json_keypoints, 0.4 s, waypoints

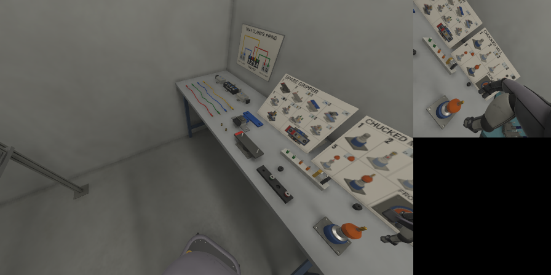R 402 -321 249, 1 0 -100, 90 -44 1, 53, tips 13 7 105, 20 72 105, 5 72 105, -9 34 55. Base. Camera 116 39 657, 56 35 -75, 53 -85 0
{"arm": {"points": [400.6, -321.2, 369.4, 369.0, -304.9, 249.1, 434.3, -336.7, 249.6], "thumb": [12.8, 6.8, 104.5], "index": [19.9, 71.9, 105.2], "middle": [5.3, 72.2, 105.2], "ring": [-8.6, 33.8, 55.2]}, "base": [0.0, 0.0, 0.000]}

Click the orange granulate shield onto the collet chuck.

{"arm": {"points": [387.2, -314.7, 366.7, 355.2, -298.4, 246.6, 420.3, -330.1, 246.8], "thumb": [12.9, 6.9, 104.5], "index": [20.0, 72.3, 105.2], "middle": [5.3, 72.4, 105.1], "ring": [-8.6, 33.9, 54.8]}, "base": [-0.1, 0.0, 0.000]}
